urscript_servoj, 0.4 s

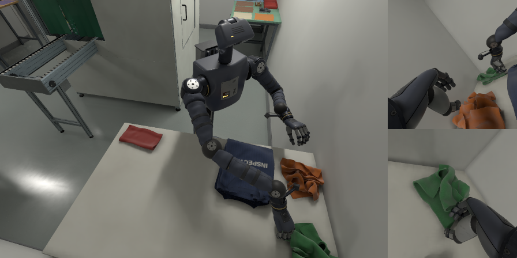R joints 71 17 -74 45 44 -55 46, 768 -191 840, 1 0 -100, 98 -18 1, 30, tips 15 25 125, 21 69 126, 4 69 125, -12 70 121, -27 72 109. L joints 14 44 -33 130 -10 -39 53, 537 132 980, 72 -26 -64, -60 22 -76, 36, tips 15 -21 124, 21 -72 125, 4 -72 125, -12 -72 121, -28 -75 109. Torso joints 670. Base. Camera 747 -634 1767, -56 35 -75, 54 84 -1
servoj([1.2384, 0.3046, -1.2833, 0.7883, 0.7632, -0.9674, 0.7997]) # right
rq_move(176) # right
set_thumb([0.015, 0.025, 0.125]) # right
set_index([0.021, 0.069, 0.126]) # right
set_middle([0.004, 0.069, 0.125]) # right
set_ring([-0.012, 0.070, 0.121]) # right
set_little([-0.027, 0.072, 0.109]) # right
servoj([0.2424, 0.7611, -0.5673, 2.2769, -0.1812, -0.6799, 0.9200]) # left
rq_move(161) # left
set_thumb([0.015, -0.021, 0.124]) # left
set_index([0.021, -0.072, 0.125]) # left
set_middle([0.004, -0.072, 0.125]) # left
set_ring([-0.012, -0.072, 0.121]) # left
set_little([-0.028, -0.075, 0.109]) # left
set_torso([0.670])
set_base([0.000, 0.000, 0.0000])

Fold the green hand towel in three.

servoj([1.2352, 0.2873, -1.2817, 0.7537, 0.7617, -0.9487, 0.7897]) # right
set_thumb([0.015, 0.024, 0.125]) # right
set_index([0.021, 0.069, 0.125]) # right
servoj([0.2429, 0.7610, -0.5675, 2.2755, -0.1804, -0.6787, 0.9201]) # left
rq_move(160) # left
set_thumb([0.015, -0.021, 0.125]) # left
set_little([-0.027, -0.075, 0.109]) # left
